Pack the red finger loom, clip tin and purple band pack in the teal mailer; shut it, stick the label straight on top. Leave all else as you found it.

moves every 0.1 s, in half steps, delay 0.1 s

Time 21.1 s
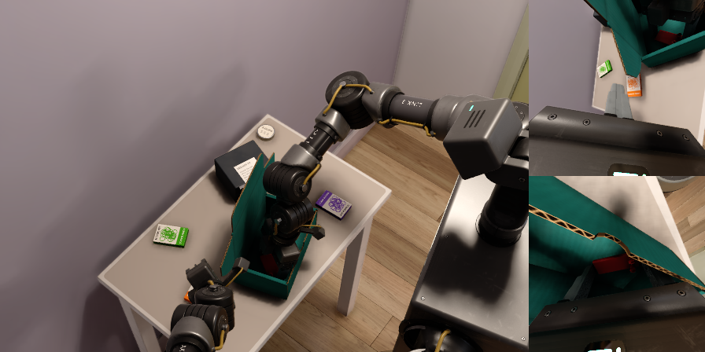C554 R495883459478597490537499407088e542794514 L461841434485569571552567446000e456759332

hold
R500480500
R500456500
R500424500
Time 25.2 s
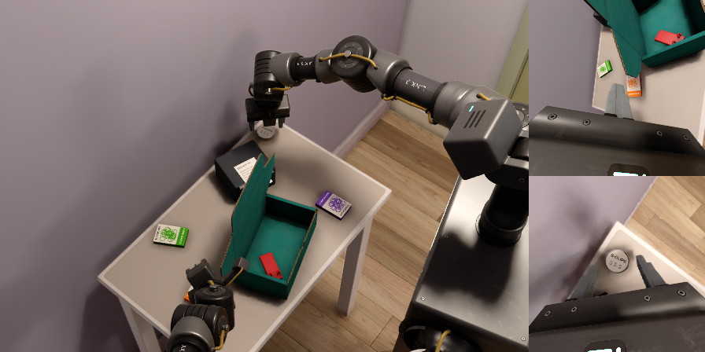C554 R493876563496598521599501514067e544778525 L461841434485569571552567446000e456759332

R501538502503498501500
R499532503503498501500
R501522502502498499497
hold
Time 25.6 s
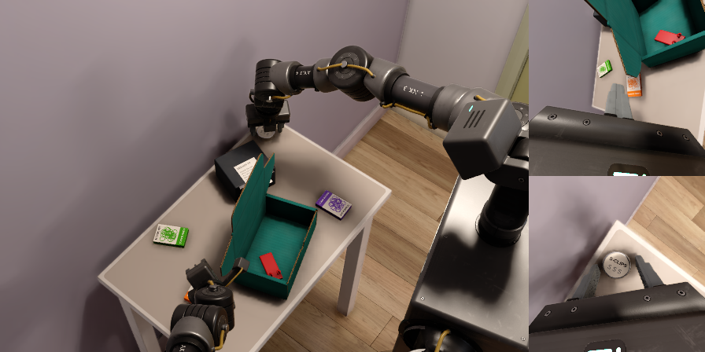C554 R493883563496597523599501515063e543783522 L461841434486569571552567446000e456759332

hold
R501498502501500502497
hold
R500500500500500500497
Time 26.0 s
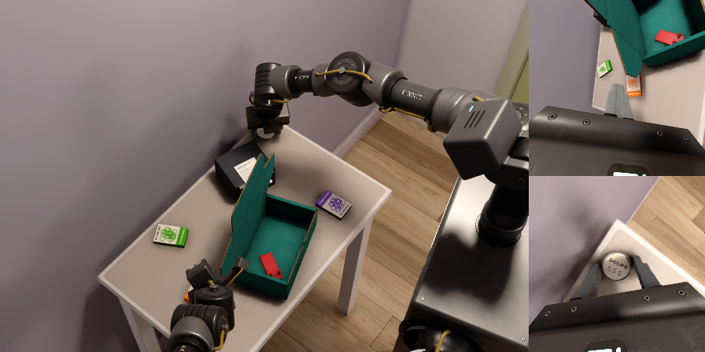C554 R493884563496597524599501516057e543784521 L461841434485569571552567446000e456759332

hold
R499500498500500500497
hold
R500498500500500500497
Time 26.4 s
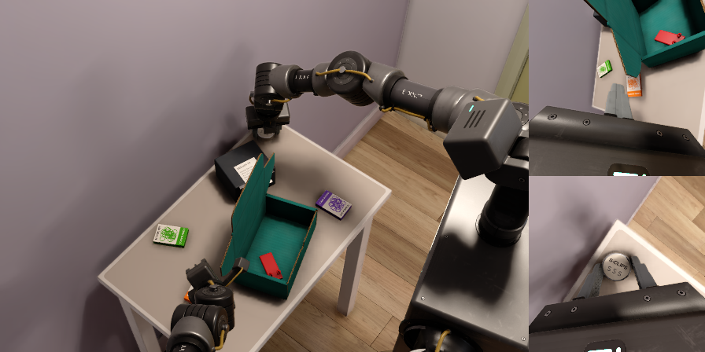C554 R493884563495597524599501516051e543784521 L461841434485569571552567446000e456759332

hold
R500500500500500500497
hold
R502500499500500500497
hold
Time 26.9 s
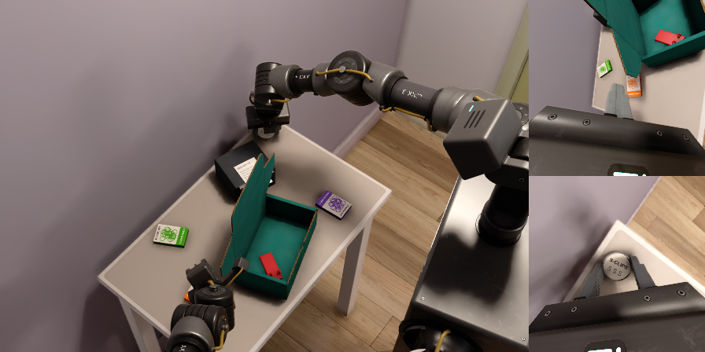C554 R493884563495597524599501516049e543784521 L461841434485569571552567446000e456759332

hold
hold
R500480500
R501460497500498500500
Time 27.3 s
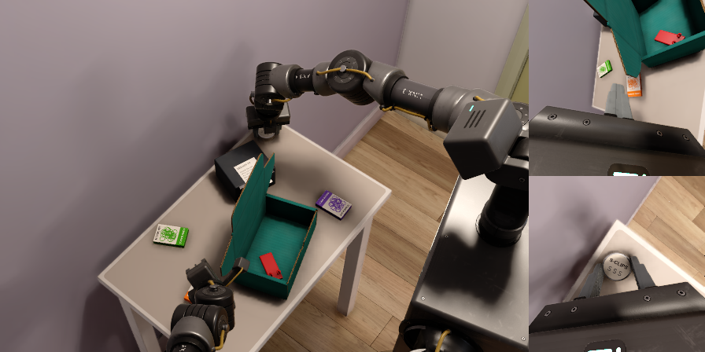C554 R493884563495597524599501516048e543784521 L461841434485569571552567446000e456759332

R504442485499490503500
R510436471499480503500e550426560
R517434458498472505500e562422563
R525442447496466506500
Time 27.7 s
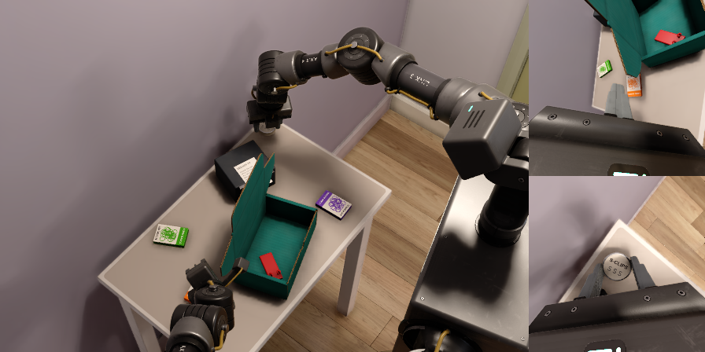C554 R494874561493597523597502522048e549773530 L461841434486569571552567446000e456759332

R540452445496462504500
R555462444495462503500
R574474446492464502500
R584484445491464500500
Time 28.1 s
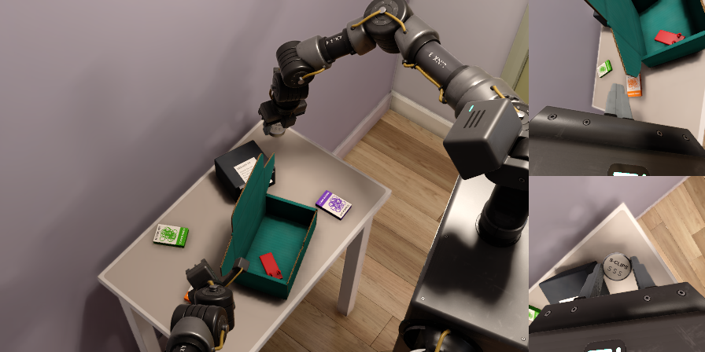C554 R501864550484597518589506546048e564762541 L461841434486569571552567446000e456759332

R580492441492464497500
R565496432495466498500
R542498417496464497500
R520498401499462498500e490492498
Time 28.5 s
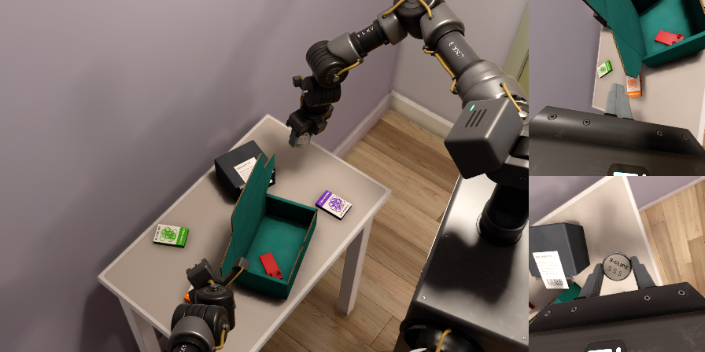C554 R517861538481598510575508566048e579759548 L461841434485569571552567446000e456759332

R501498393502462499500
R490498389502464499500
R484500390502466499500
R478500393503466501500
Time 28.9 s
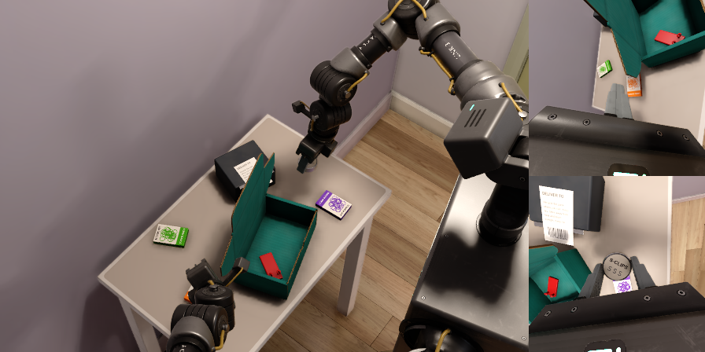C554 R519861517480598505556507583048e573759546 L461841434485569571552567446000e456759332

R474500393505466502500e413504456
R469498392505468502500e407502448
R467496393504468500500e409504442
R466498394503470501500e414504438
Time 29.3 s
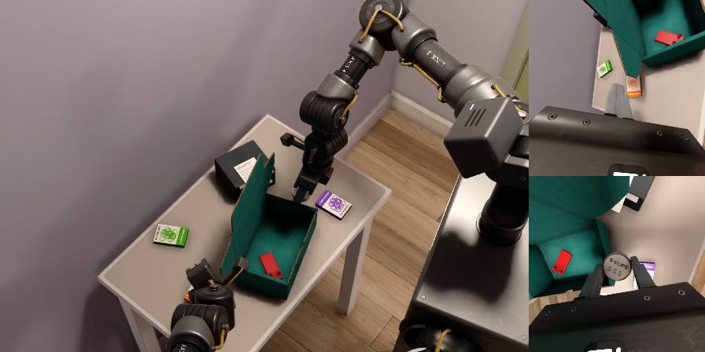C554 R514861495478597503535505594048e556760537 L461841434485569571552567446000e456759332

R465498397504470503500
R467498405504472503500
R472498425504478503500
R481500449503486501500
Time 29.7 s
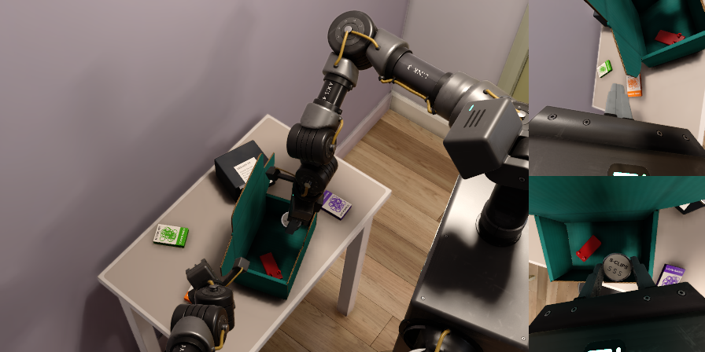C554 R507860474476597501514502599048e539761524 L461841434485569571552567446000e456759332

R492500475502492499500
R498500492
hold
hold
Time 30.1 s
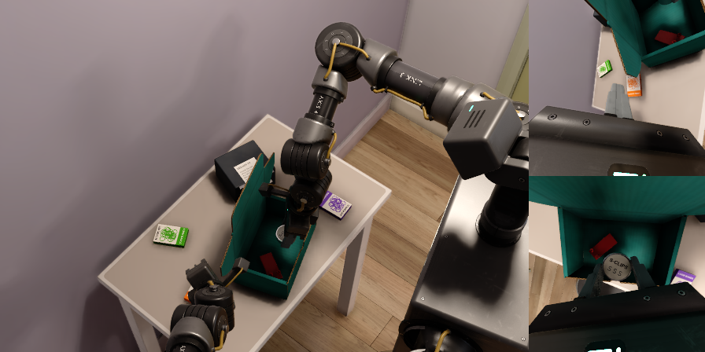C554 R504860467476597501507501600048e534761518 L461841434486569571552567446000e456759332

hold
R500518500
R500540500
R503568501
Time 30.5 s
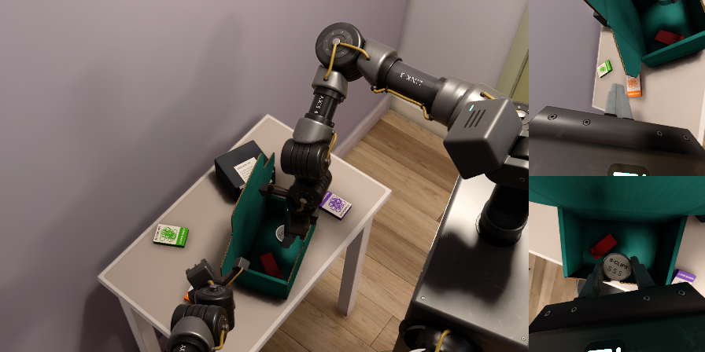C554 R504861467476597501507501600048e534762518 L461841434485569571552567446000e456759332

R503582501e505562493
R501576502501498502500e505554493
R500560500
R502542499
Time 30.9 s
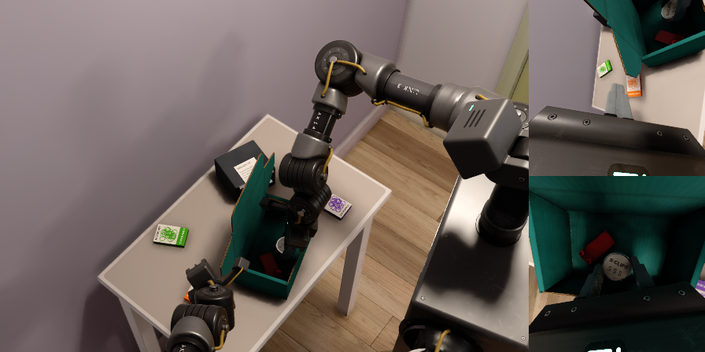C554 R504876468476597501507501600048e535774517 L461841434485569571552567446000e456759332

R502530499
R500516500
R500506500500500500510
hold
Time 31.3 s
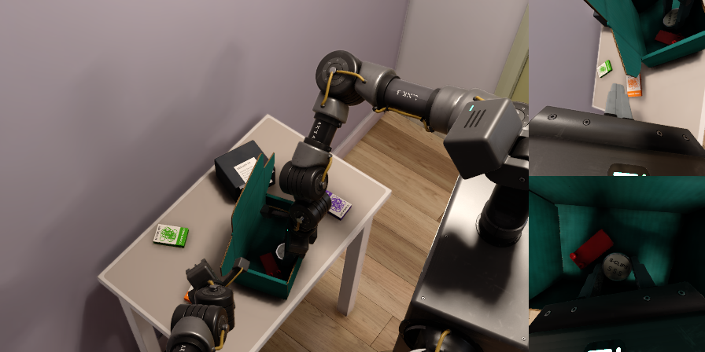C554 R504883468476597501506500600048e536779516 L461841434485569571552567446000e456759332

hold
hold
hold
hold
R500480500
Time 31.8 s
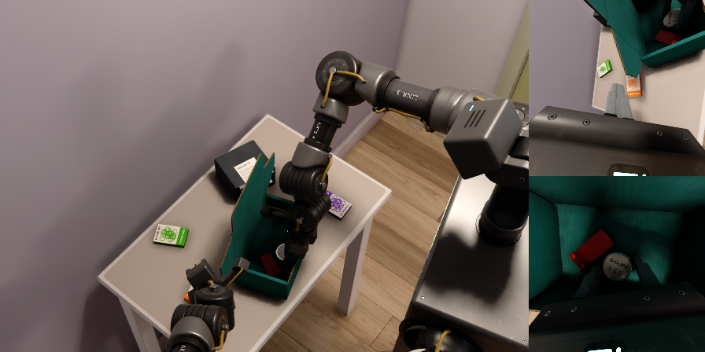C554 R504883468476597501506500600058e536779516 L461841434485569571552567446000e456759332

R500456500
R500426500
R503408501498502501540
R512412505497508504540
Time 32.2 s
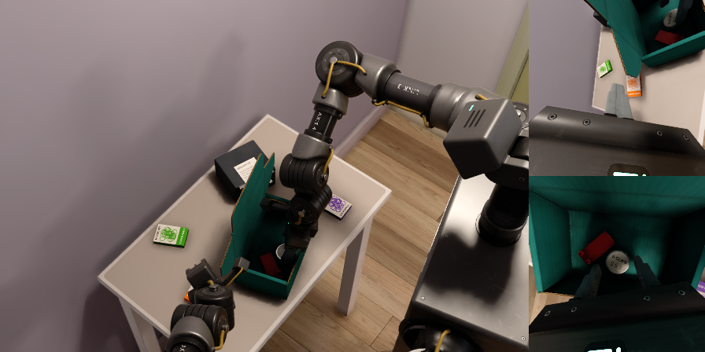C554 R504872468475597501506501600058e535773517 L461841434486569571552567446000e456759332

R522430514496516506540e512446519
R535456521495524509536
R545474527493532512500
R550484529491536513500
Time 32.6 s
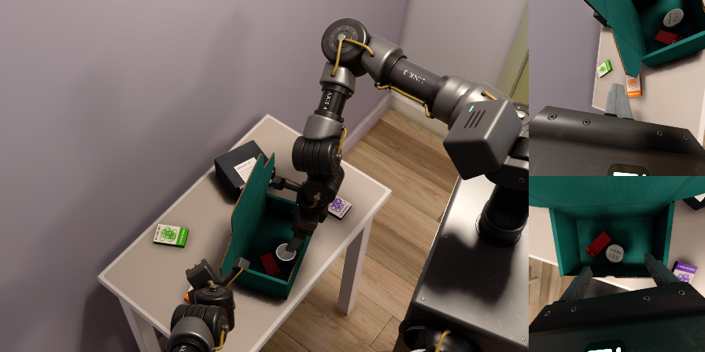C554 R508860470472596501516503599093e538762522 L461841434486569571552567446000e456759332

R550486529491536513500
R545488527493536512500
R540490527494536510500
R534492523496538506500
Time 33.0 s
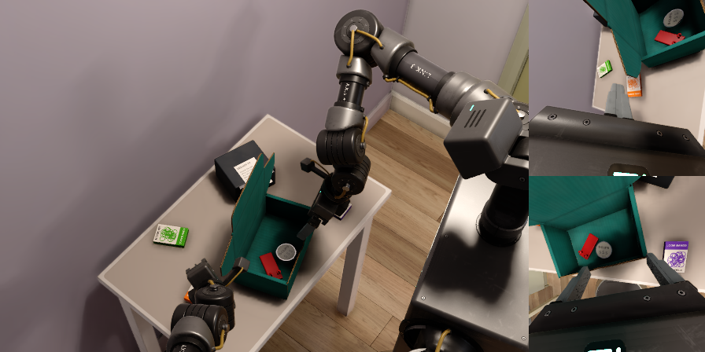C554 R519857477462593504542513590100e545763529 L461841434485569571552567446000e456759332

R529494523497538504500
R526496521496538502500
R523498520496540502500
R520498517497540499500
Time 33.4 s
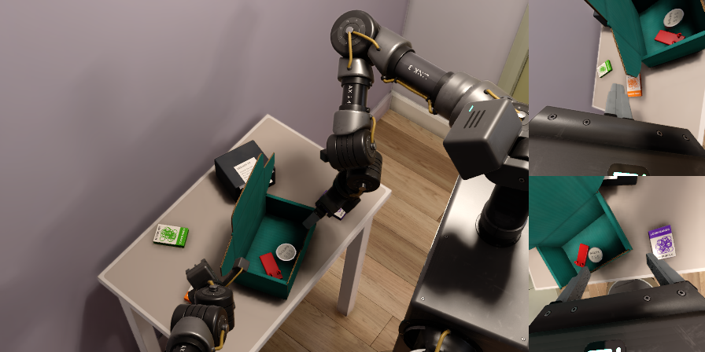C554 R525856481462592512564517575100e543761527 L461841434485569571552567446000e456759332

R516498514496540497500e462474459
R513498513496540496500
R513500513497538495500
R512502514497538495500
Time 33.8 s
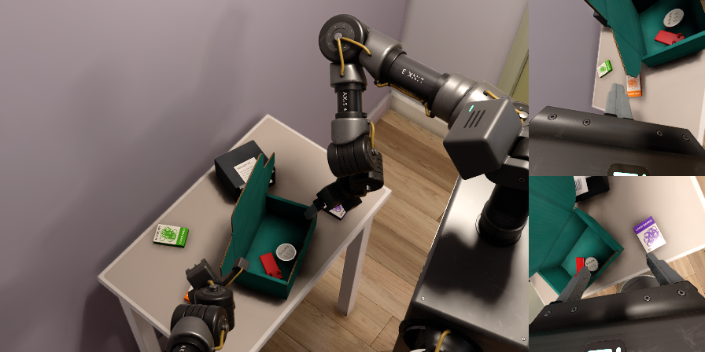C554 R528855484468593519583518554100e536757521 L461841434485569571552567446000e456759332

R512504514497538495500
R509504513497540495500
R509506513497540495500
R509508513499540494500
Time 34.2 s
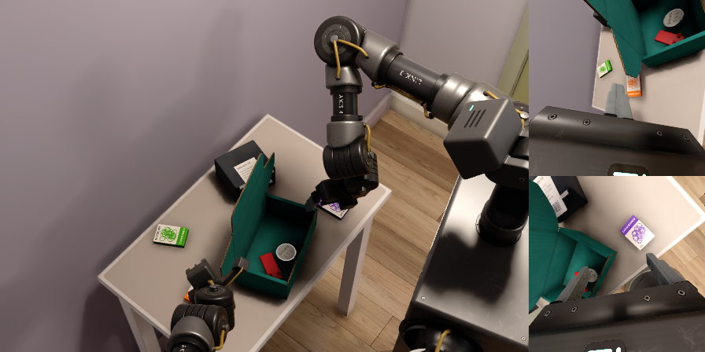C554 R530856487477594525595515529100e534755518 L461841434485569571552567446000e456759332

R510510515499538494500
R509512518499538494500
R508514521499538494500
R508518521499538494500
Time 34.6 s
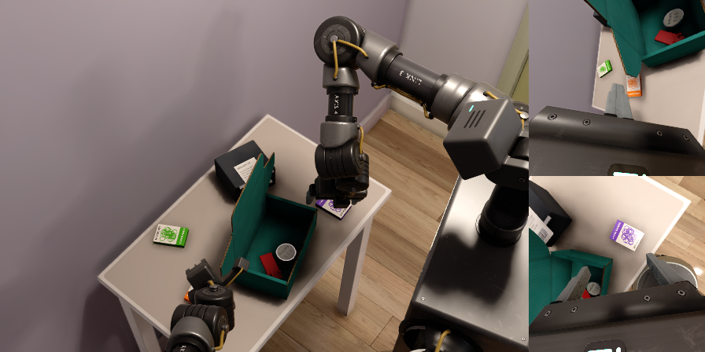C554 R532858490489595529599511502100e533755518 L461841434485569571552567446000e456759332

R508520521499538494500
R507522523499540494500e507506510
R507524523502540495500e505510506 Le499496503
R505526524502538495500
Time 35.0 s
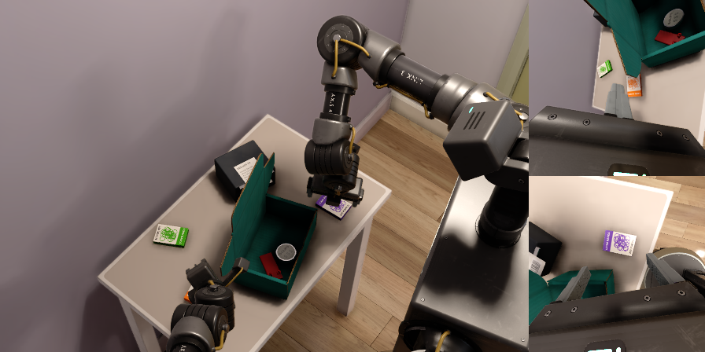C554 R534863495501595530596507475100e535757520 L461841434485569571552567447000e456760332

R505528524502538495500 L500498500500500500500
R508538525501536493500
R506540522502534495500
R503544514503524496500
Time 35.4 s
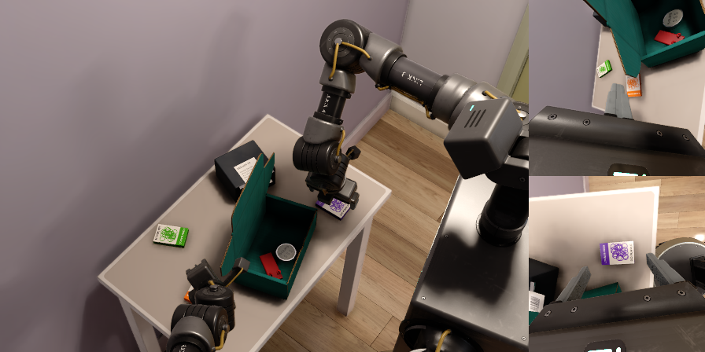C554 R535869500513595529587503450100e537761522 L461841434486569571552566446000e456759333

R502540508501514497500
R502524504
hold
hold
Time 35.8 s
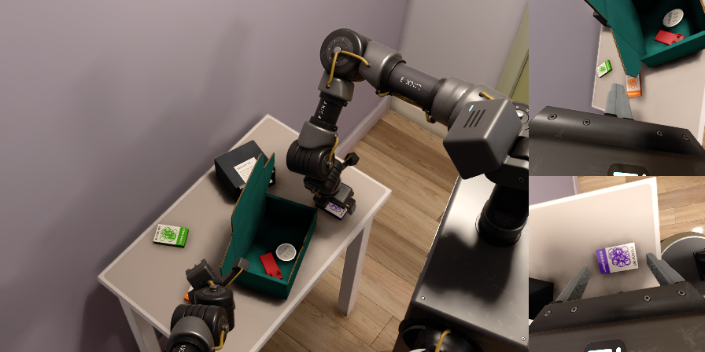C554 R535876502518594528582502442100e538767522 L461841434486569571552566446000e456759333

R499500498
hold
R499508498500500500497
R500522500
R500534500500500500497
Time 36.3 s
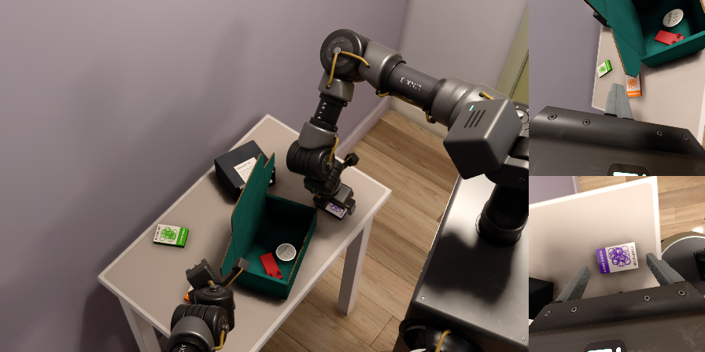C554 R535877501517594528582502443099e538768521 L461841434486569571552566446000e456759333

R500538500500502500497
R500528500
hold
R500506500500500500497
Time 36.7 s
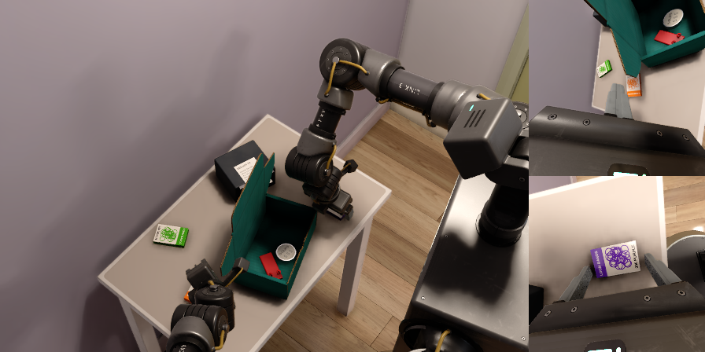C554 R535883501518594528581502442094e538773520 L461841434486569571552566446000e456759333

R503506501
R503506501502500499497
hold
R503504501503500496497
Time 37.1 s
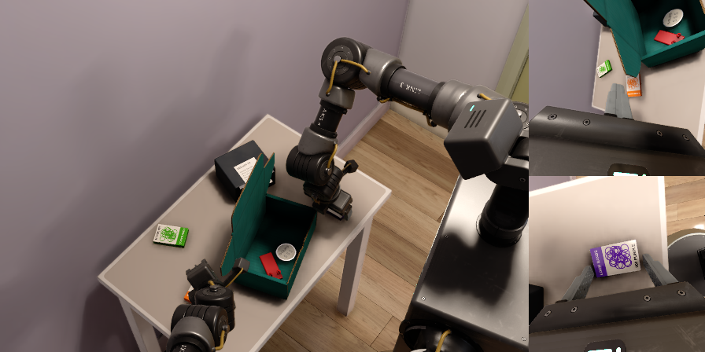C554 R535883501516595527581503442088e539773521 L461841434486569571552566446000e456759333

hold
R503504501503498496497
hold
R504506503503500496497
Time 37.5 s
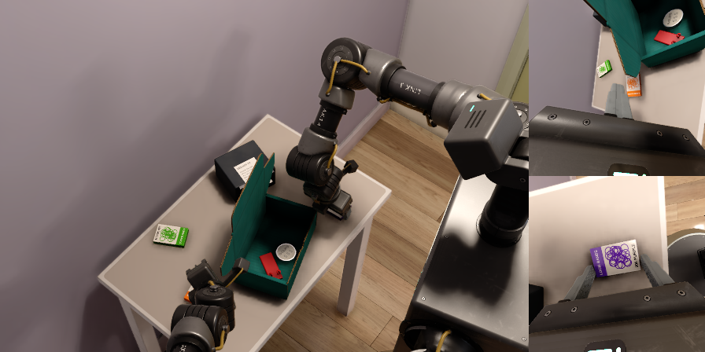C554 R535883501516595527581503442082e539773521 L461841434486569571552566446000e456759333

hold
R503504501504500498497
hold
R503506501501500497497
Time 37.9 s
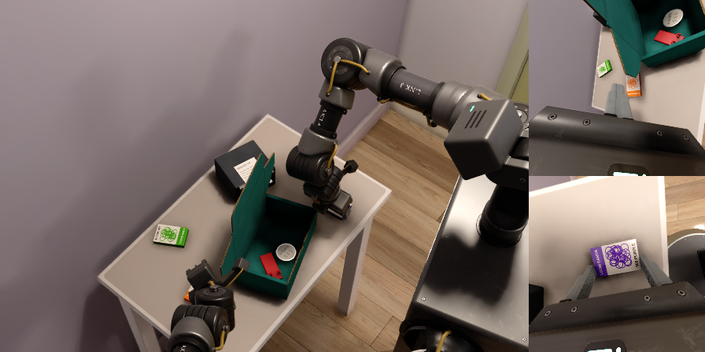C554 R535883501516595527581503442078e539773521 L461841434486569571552566447000e456759333

R503506501501500497497
R503506501503500496497
hold
hold
